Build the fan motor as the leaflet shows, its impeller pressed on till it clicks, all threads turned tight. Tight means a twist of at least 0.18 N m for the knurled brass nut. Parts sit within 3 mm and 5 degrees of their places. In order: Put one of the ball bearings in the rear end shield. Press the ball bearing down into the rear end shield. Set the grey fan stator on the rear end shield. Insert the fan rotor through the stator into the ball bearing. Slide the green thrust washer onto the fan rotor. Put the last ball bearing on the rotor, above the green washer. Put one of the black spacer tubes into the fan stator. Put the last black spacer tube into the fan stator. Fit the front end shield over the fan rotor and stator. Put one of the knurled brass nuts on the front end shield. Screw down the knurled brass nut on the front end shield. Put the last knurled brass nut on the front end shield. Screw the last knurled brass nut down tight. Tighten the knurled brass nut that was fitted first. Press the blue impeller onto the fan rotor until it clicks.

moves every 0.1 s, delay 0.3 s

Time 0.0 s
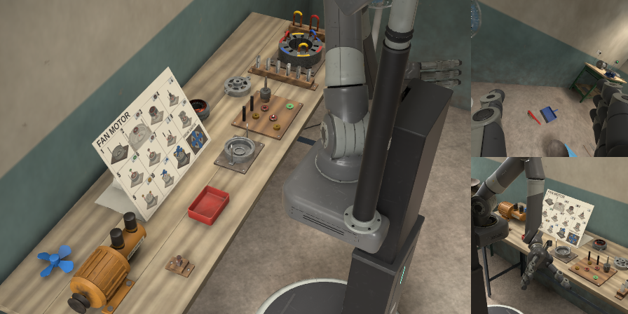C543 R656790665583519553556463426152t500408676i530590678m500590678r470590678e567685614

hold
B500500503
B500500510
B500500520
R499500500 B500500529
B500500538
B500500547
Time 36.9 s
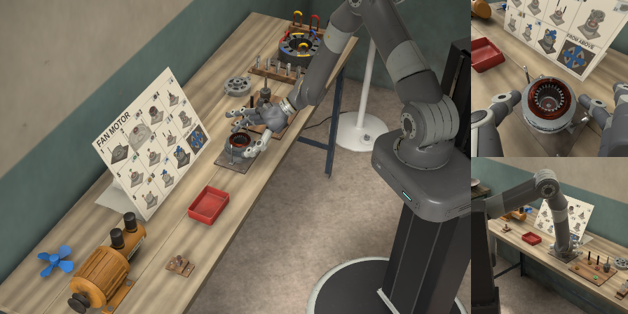C543 R506843642422559480474499597104t500436676i530617664m500563678r470613666e593710640

R513482536500515501500t500512499i500503498e503483488
R514489542501518501500t500513500m500488500e506490494
R516492543501519501500m500488500
R516492543501520501500t500506500m500488500
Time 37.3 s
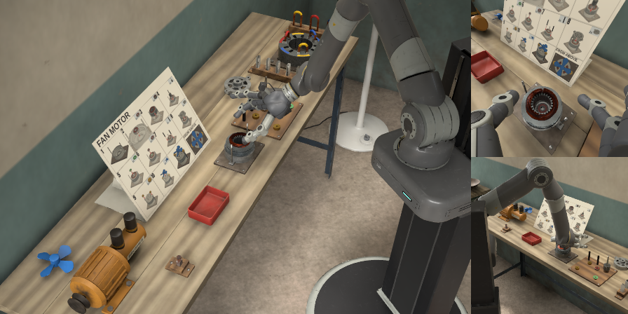C543 R508830650420559489485499599097t500436676i530624657m500556678r470623659e596699633

R515492542501520501500t500505500m500488500
R514492543501519500500t500509500m500488500
R514492543501519501500t500512500m500488500
R515492543501519501500t500512500m500488500e498497496
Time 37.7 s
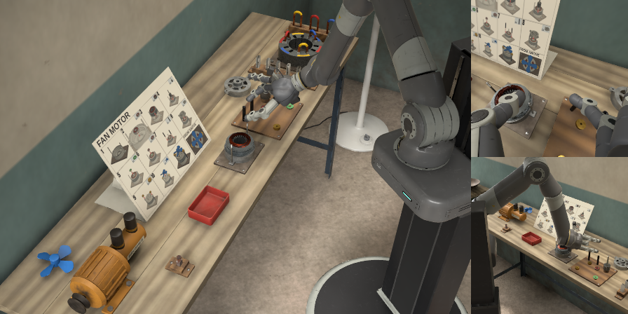C543 R514827667419558510511498599075t500446676i530625657m500544678r470624658e598696632

R514492543501520500500t500512500m500489500e496497496
R515492544502520500500t500512500m500495500e492498495
R514492543502519500500t500512500m500496500e489500495
R512494540501518501500t500512500m500498500e487502496
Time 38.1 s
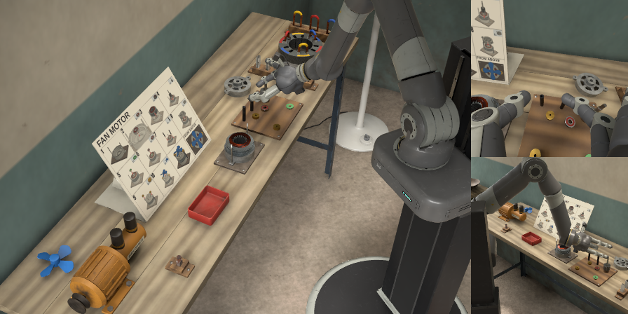C543 R522823689426557536542498591047t500458676i530625657m500528678r470624658e597694630

R511498535501516501500t500503499m500493498e486504498
R507507522501511500500t500512496i500497503m500477492r500498502e487508501
R503513510t500502500i500499500m500499500r500501499
R500510502t500511497i500498502m500490496r500499501
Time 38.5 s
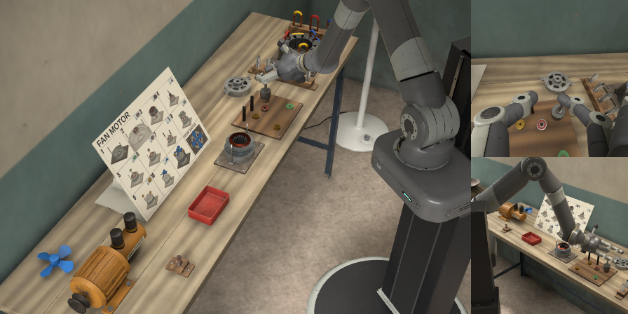C543 R528820708437555555565497576029t500471676i530625657m500523678r470624658e593695629

Rt500500502i500502498m500512504r500502498
hold
R500500500500501500500
Ri500502498r500503497
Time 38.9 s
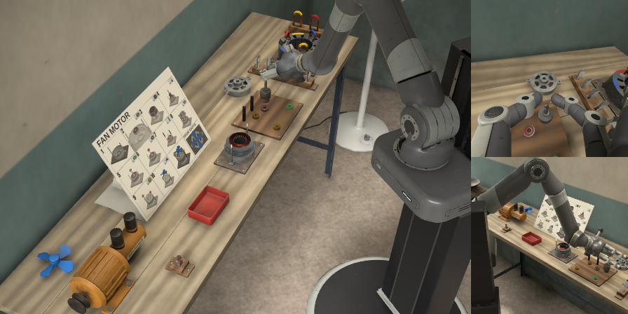C543 R529824712441555559570497572012t500477674i530623658m500512675r470623659e591698630

Ri500504497
hold
R500505500i500502498
R499512500
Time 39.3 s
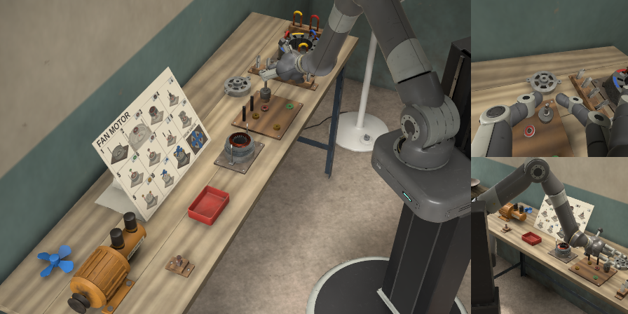C543 R529824712442555560570497571023t500476676i530622659m500522678r470622659e590698630

R499519500
R499522500
R500520500e496515509
R500516500e498512508
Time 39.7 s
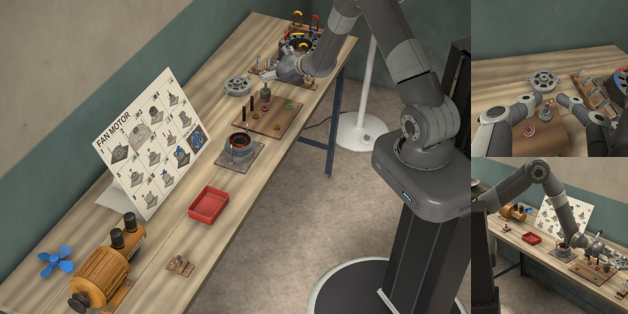C543 R529827712442555560570497571023t500475676i530625657m500522678r470622659e588702632

R501512500e497509505
R500508499e497507503
R500505499e499504502
hold
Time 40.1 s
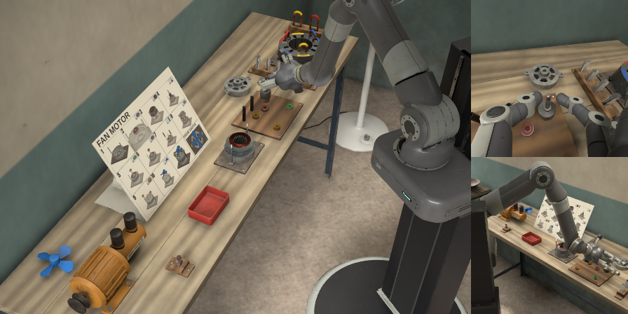C543 R529835712442555560570497571023t500475676i530625657m500522678r470622659e586707635

hold
hold
Rt500505500m500496500r500502498
hold
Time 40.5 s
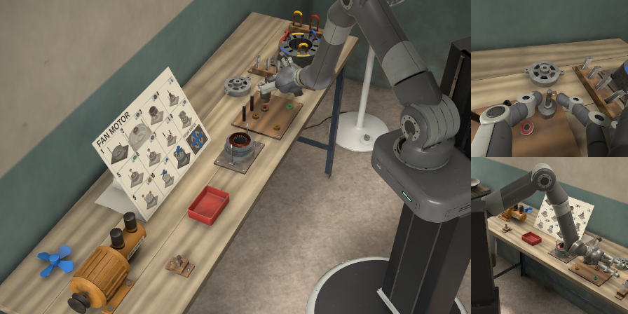C543 R529837712442555560570497571023t500475676i530625657m500522678r470622659e586708636

Rt500505500m500496500
Rt500505500m500496500r500503497
Rt500505500m500496500
Rt500505500m500496500
Rt500501500m500496500
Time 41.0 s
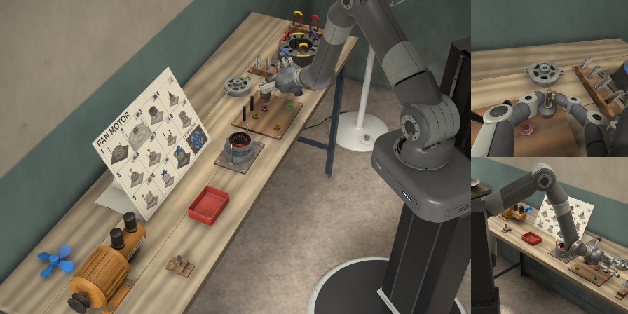C543 R529837712442555560570497571014t500481676i530625657m500518678r470621660e586708635

R500500500t500499500m500496500
Rm500495500
Rm500495500
Rt500508497i500498502m500492496r500502498
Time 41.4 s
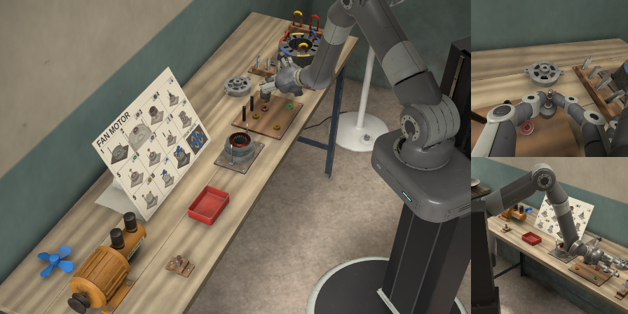C543 R529837712442555560570497571008t500483676i530625657m500514678r470621660e586708635

Rt500516494i500493506m500482491r500499501
Rt500521490m500474485r500495504
Rt500519491i500493506r500493506
Rt500519491i500492506m500474486r500492506
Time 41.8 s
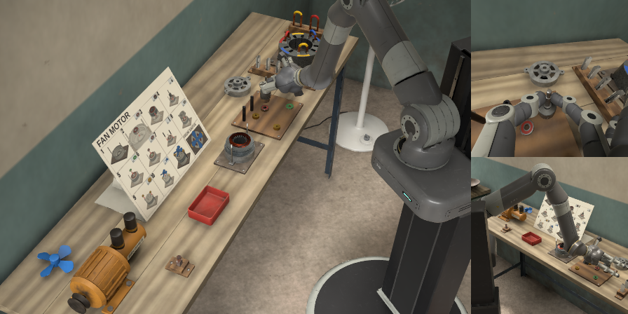C543 R529837712442555560570497571005t500483676i530624657m500511678r470620661e586708635

Ri500492506r500493505
Ri500492506r500495503
Ri500492505
hold
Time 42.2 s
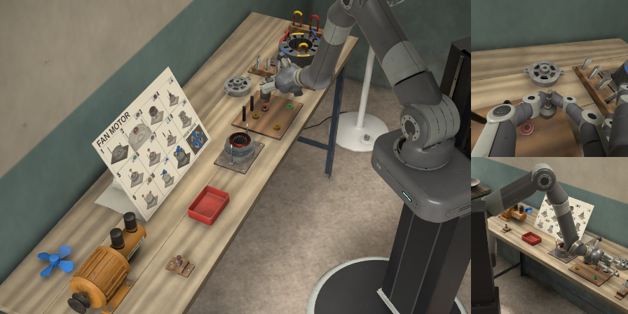C543 R529837712442555560570497571003t500485675i530615665m500511677r470612668e586709635

R500494500t500518492i500497502r500503498
R500485500i500496502
R499474496
R497464488e507471482
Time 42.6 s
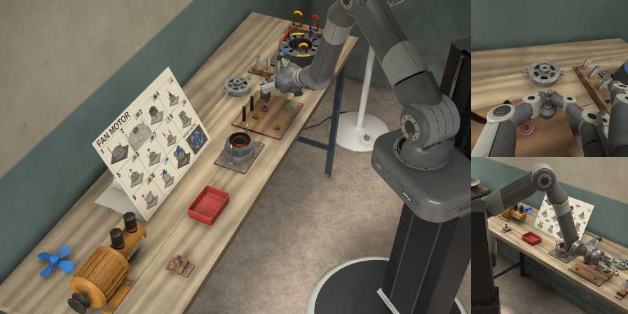C543 R529837712442555560570497571003t500485675i530606671m500511677r470603673e586708635

R492463476500499500500i500497502e505468476
R488470463i500496502m500473486e497471471
R484480453500499499500e491476469
R483485450500498500500i500499500
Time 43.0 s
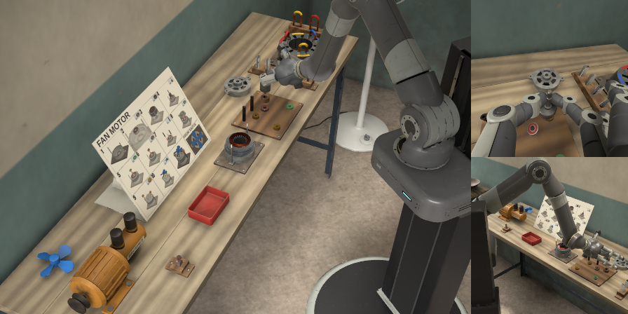C543 R527823707442555560570497571003t500485675i530602673m500511677r470604673e588696627

R483487449500498500500i500499500
R483488449i500498501
R485489455500499500500
R489492467i500497501
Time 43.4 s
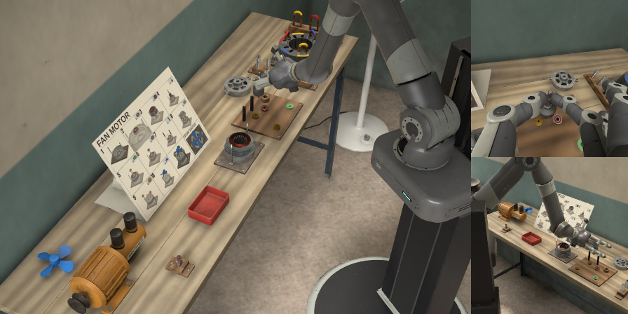C543 R521817688441555559569497573003t500485675i530599675m500511677r470604673e585689617

R493494477500499500500e486495475
R493495479e478496467
R491495477e476497463
R492494478e477500460
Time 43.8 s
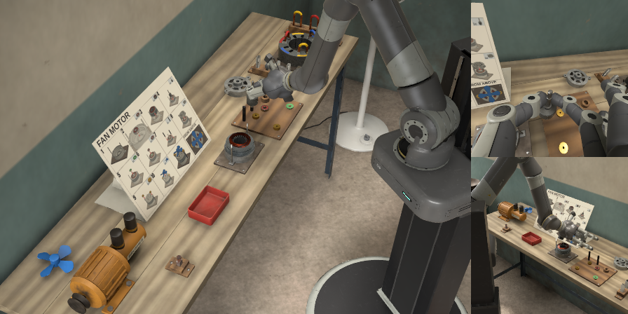C543 R516813670440555558568496574003t500485675i530595676m500511677r470604673e579682602

R493494479500500500500e479501459
R494495479500499500500e481502459
R493495479e482504458
R493496478e483506456
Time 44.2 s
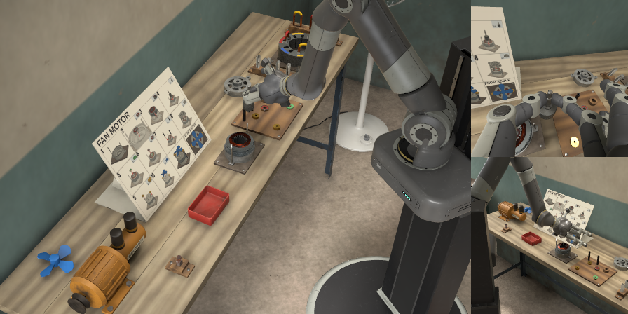C543 R512811662439555557567496574003t500485675i530595676m500511677r470604673e571681589

R493500476e480511453
R492505475e476519450
R491507475501499500500e476524447
R492514478e475532451
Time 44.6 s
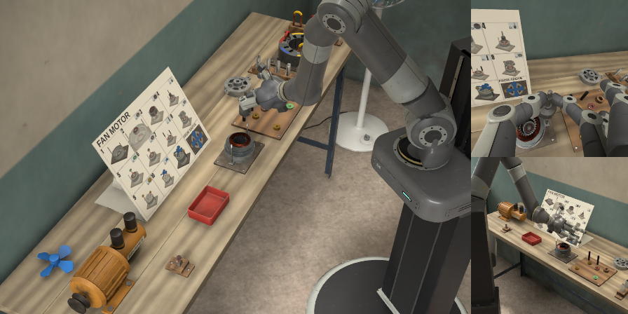C543 R509809651439555556566497575003t500485675i530595676m500511677r470604673e561684566

R495526484e469544458
R497532491e469550467
R499529496e475545477
R501520498e485530486
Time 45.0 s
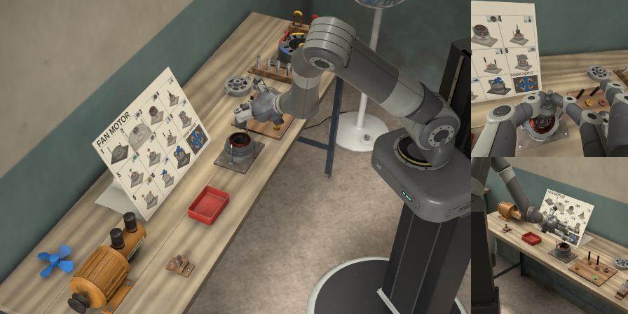C543 R506815642438555556565496576003t500485675i530595676m500511677r470604673e553693550

R501508500e494513494
Re499504499
hold
hold
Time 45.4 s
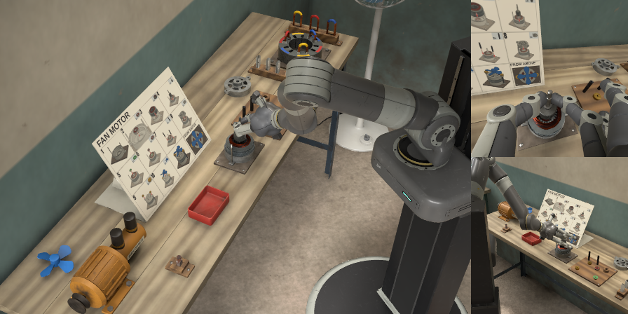C543 R505826640438555556566496575003t500485675i530595676m500511677r470604673e542712539

R501500499
R501502500500500499500
R500504500500500498500
R500505500
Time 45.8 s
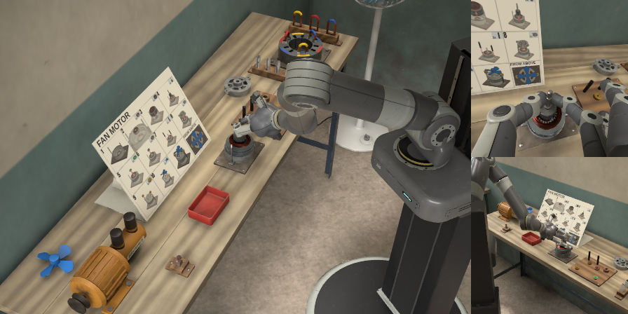C543 R505826640438555556565496575003t500485675i530595676m500511677r470604673e542712538

R500505500
R500504500e497507498
R500504500e497508496
R500505499e497508496
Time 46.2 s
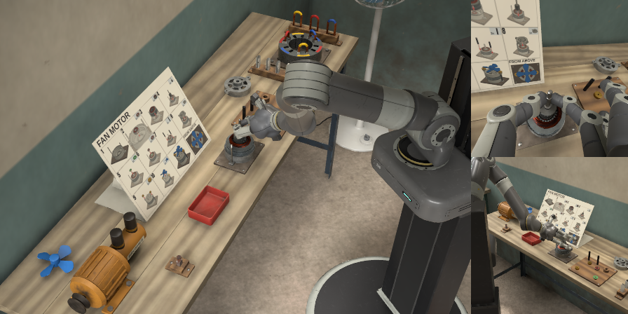C543 R505828641439556556565495575003t500485675i530595676m500511677r470604673e541714538

R501505499e497509496
R500504500e497509496
R500504500e497509496
R501504500e498509496
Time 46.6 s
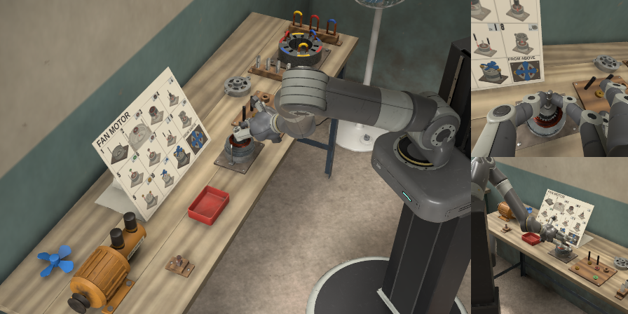C543 R505830640439556556565495575003t500485675i530595676m500511677r470604673e540716537

R501504500e498509495
R501505500e497510495
R500505500e497510495
R500505500e498510495
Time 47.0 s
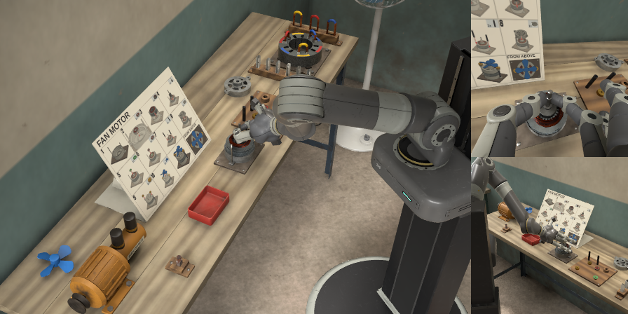C543 R505833641439556556565495575003t500485675i530595676m500511677r470604673e539721535

R500504499e499510495
R501504499e498510494
R501503500e498509496
Re499504498
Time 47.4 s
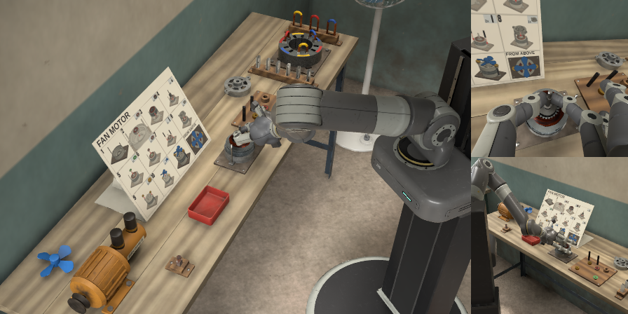C543 R505835641439556556565495576003t500485675i530595676m500511677r470604673e538726533

R500500500
hold
hold
Rt500510496m500484493r500502499
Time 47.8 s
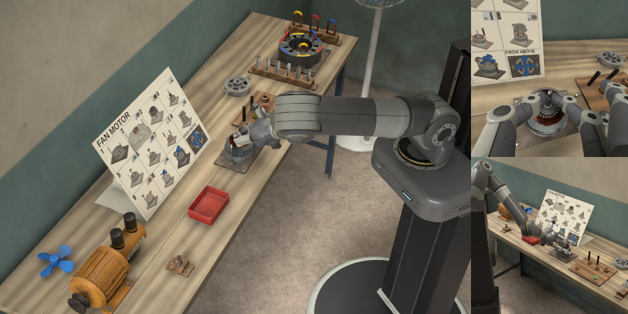C543 R505836641439556556565495575003t500485675i530595676m500511677r470604673e537728532

Rt500501500m500498500r500501500
R500499500t500499500m500501500
Rt500497500m500502500r500499500
R500499500t500497499m500503499
R500497500t500493499i500507497m500508499r500506496
R500494499t500493500i500516491m500508500r500516489
R500492499t500496501i500517490r500516490
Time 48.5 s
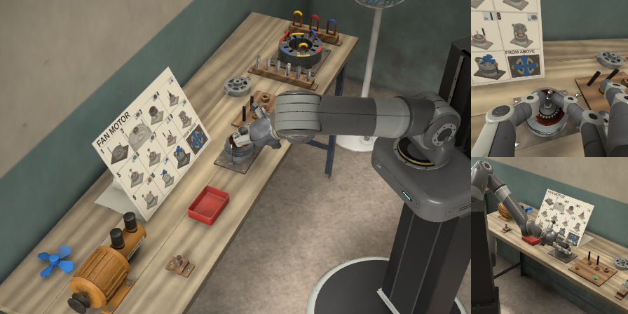C543 R505836641439556556565495575008t500482676i530595676m500513678r470602674e537728532

R500491500i500516490r500518487
R501491501i500514490r500511491
R501494501i500511491r500508493
R500498500i500508493r500506495
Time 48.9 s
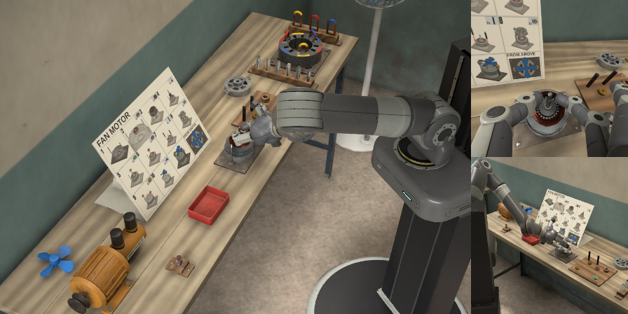C543 R505833640439556556565495575022t500476676i530612667m500521678r470614666e538725531

Ri500505496
hold
hold
Rt500490503m500510503
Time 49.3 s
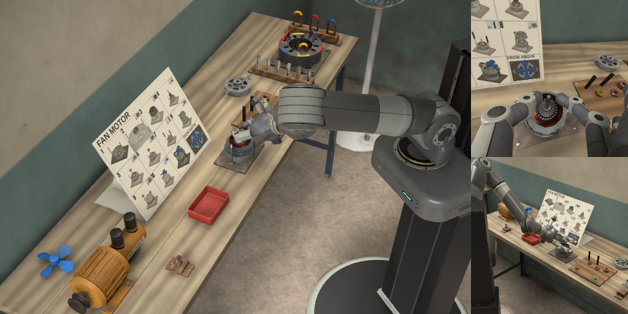C543 R505831641439556556565495575022t500476676i530623658m500521678r470624657e539723531

Rt500468507m500532506
Rt500445504m500552504
Rt500444499m500556498
Rt500455493m500542494
hold
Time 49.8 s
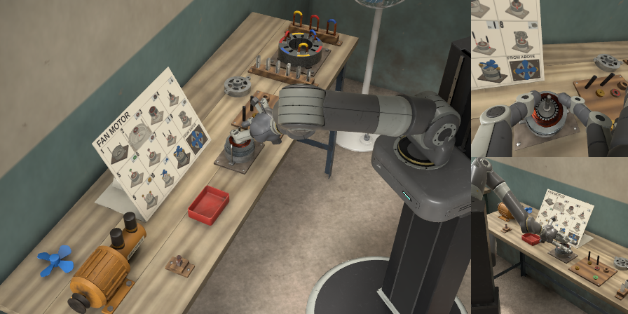C543 R505831641439556556565495575040t500468679i530625657m500531681r470625657e539723531

Rt500487495
hold
R500498500t500498499
R500491500
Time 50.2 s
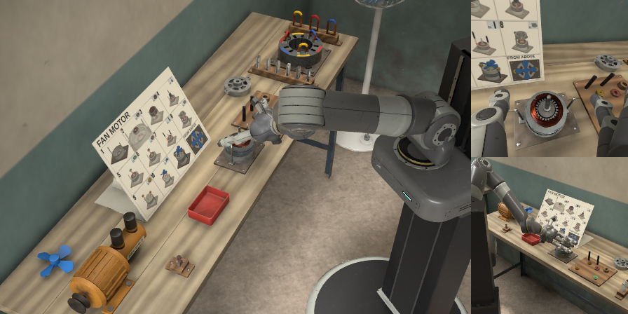C543 R505831641439556556565495575152t500412678i530624657m500588679r470625657e539723531

R500483501499500499500
R502476505498500498500
R505474511497501497500
R509484523493502494500
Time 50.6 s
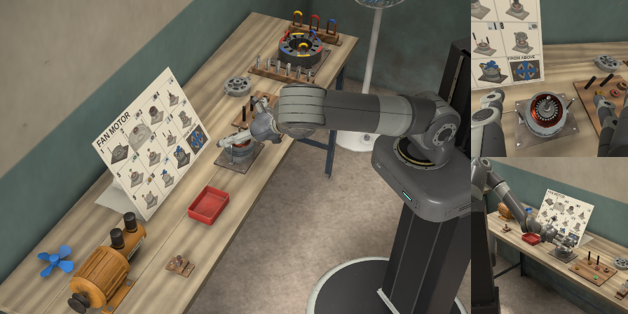C543 R505829640439556556565495576152t500407676i530624657m500590678r470625657e541719532

R512496534489502491500t500504500m500496500
R513505541488502490500t500512500m500488500e508474560
R515511541488502489500e503491551
R516514536488503489500t500510499m500490499e505493552
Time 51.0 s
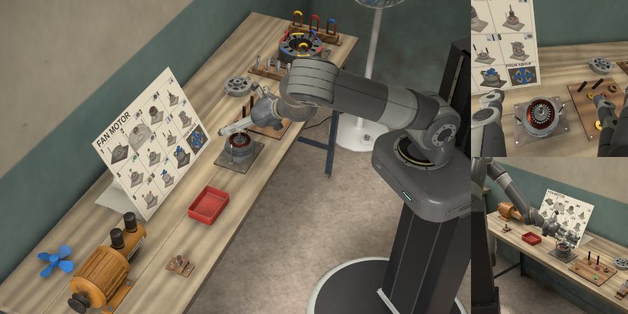C543 R508821647445564553567496574152t500407676i530624657m500590678r470625657e546702547

R517513534489503490500t500508499m500490499
R518512534490502491500t500507500m500489500
R518512531490502491500t500507500m500488500e510499547
R518511529490502491500t500507500m500488500e498513531
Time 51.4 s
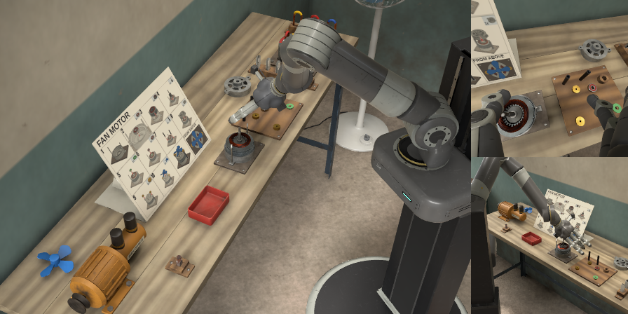C543 R514826662456579543569499573136t500419676i530624657m500578678r470625657e547700564

R523513529489502490500t500507500m500488500e488526524
R529516532488502488500t500508500m500488500e489530530
R534517534487502488500t500508500m500488500e495530538
R537517533487503489500t500509500m500488498e499533541
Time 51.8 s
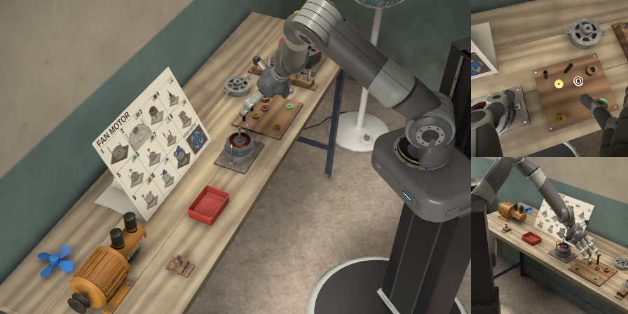C543 R522831677468589532571500570114t500427676i530624657m500564678r470625657e550700584

R537516531488503489500t500509499m500488492
R534515528489502489500t500509500m500488487
R528513524491502491500t500510500m500487485
R520510518494502494500t500510500m500489489
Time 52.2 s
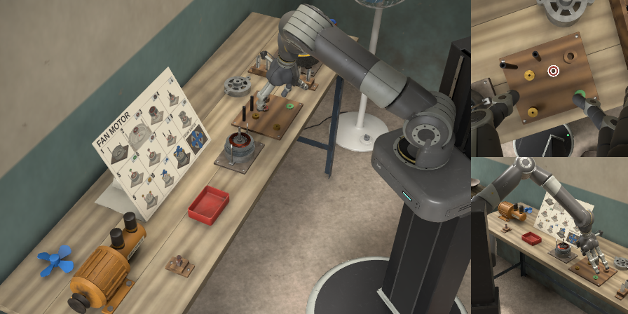C543 R538839692487598513575501567088t500437676i530624657m500548677r470625657e547718604

R511505509496501496500t500510498m500497494
R504501503t500511491m500498498
Rt500512487m500498500
Rt500512484m500497500
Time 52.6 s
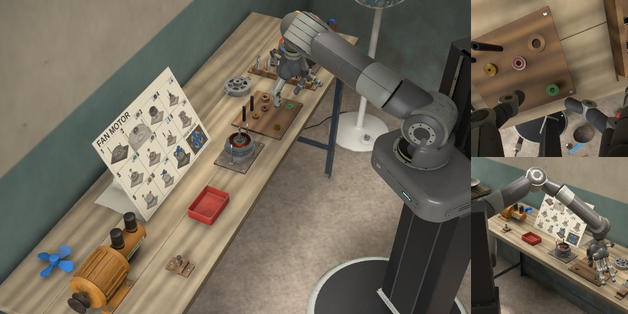C543 R550844702499600500577500564062t500447676i530624657m500532661r470625657e550728615

R500500499t500512488
Rt500504500i500499501m500496499r500499501
Rt500502503i500495504m500489496r500496503
Rt500496502i500500499m500501500r500500499
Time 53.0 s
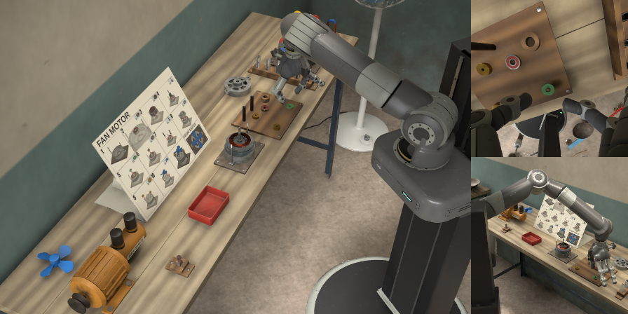C543 R550844702500600500577500564047t500461664i530624657m500530660r470625657e550728615

Rt500500497i500501499m500503501r500501499
R500501500t500501496
R499507500t500503497
R499515500
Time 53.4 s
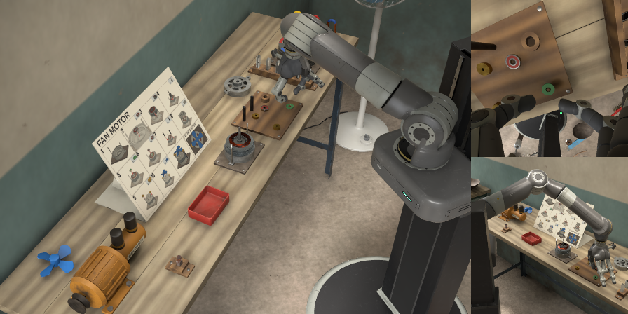C543 R550844702500600500576500564037t500465661i530622659m500525659r470622659e550728615

R500519500t500502500
R500520500
R500517500t500501500
R500513500
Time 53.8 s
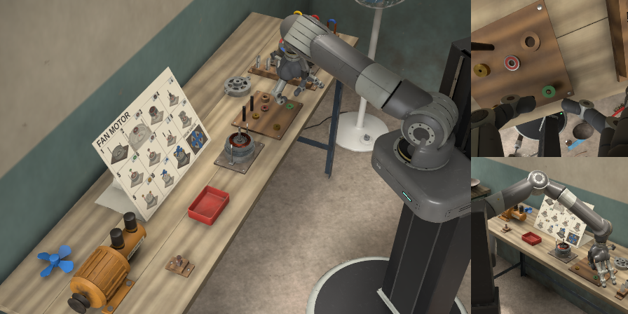C543 R550849702500600499576500564039t500467658i530624657m500529660r470625657e549732616

R500506500
hold
R500500499
hold
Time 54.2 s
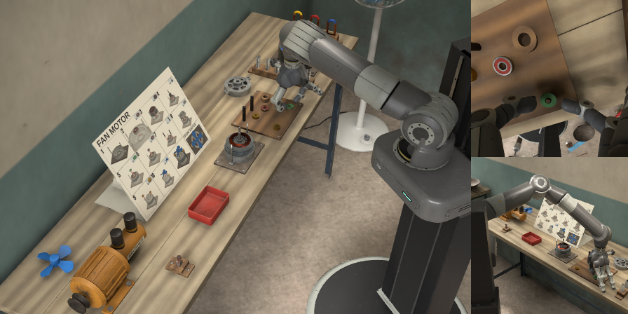C543 R550856702500600499576500564038t500468658i530624657m500529660r470625657e549735618

R500500500t500504500m500497500
Rt500505500m500495500
Rt500505500
Rt500504500m500495500
